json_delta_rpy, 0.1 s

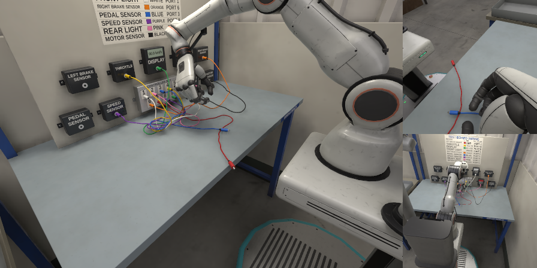R 564 -16 130, -45 -43 -78, -30 90 -33, 11, tips 24 43 155, 25 90 157, 9 62 105, -14 57 94, -31 55 84. Base. Camera 86 584 422, 57 -64 -52, -76 -65 -2

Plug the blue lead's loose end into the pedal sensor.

{"arm": {"position": {"x": -7.3, "y": -3.9, "z": -10.8}, "rotation": {"roll": 5.0, "pitch": 0.5, "yaw": 3.2}}}
